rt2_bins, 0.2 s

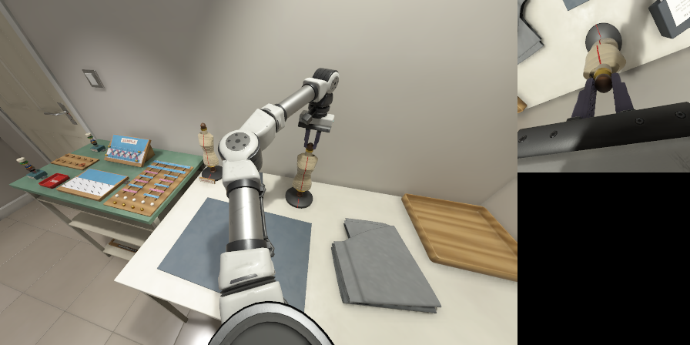R 859 -95 307, 0 0 -100, 28 96 0, 24. Base. Head 9 40. Camera 254 13 657, 75 12 -65, 15 -99 0

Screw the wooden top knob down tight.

0 128 128 128 128 128 127 165 128 128 128 128 128
